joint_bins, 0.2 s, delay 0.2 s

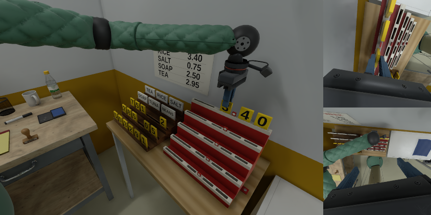R joints 136 48 -108 108 -57 98 -123, 654 -231 678, 0 0 -100, 0 -100 0, 110. L joints 79 7 -90 89 79 -88 -25, 718 -220 200, 0 0 -100, -95 30 0, 13. Torso joints 889. Camera 199 -256 474, 72 45 -53, 51 -86 -3

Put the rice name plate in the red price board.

128 128 128 128 128 128 128 255 132 134 129 132 132 127 126 50 129
